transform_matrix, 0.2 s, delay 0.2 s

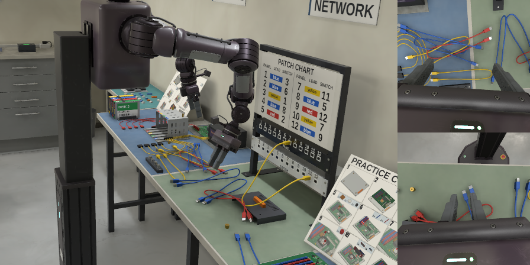R 365 -149 154, -50 -5 -86, -11 99 0, 23. L 445 198 257, 25 -5 -97, -18 -98 0, 110. Base. Camera -387 -1567 805, 41 85 -31, 91 -42 4
right matrix: -0.857 -0.113 -0.502 0.365 -0.099 0.994 -0.055 -0.149 0.505 0.002 -0.863 0.154; gripper: 0.023
left matrix: 0.953 -0.177 0.247 0.445 -0.170 -0.984 -0.047 0.198 0.251 0.003 -0.968 0.257; gripper: 0.110
base: 0.000 0.000 0.000

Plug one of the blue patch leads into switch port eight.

right matrix: -0.841 -0.264 -0.473 0.364 -0.229 0.964 -0.131 -0.145 0.491 -0.002 -0.871 0.090
left matrix: 0.953 -0.177 0.247 0.445 -0.171 -0.984 -0.046 0.199 0.251 0.002 -0.968 0.258
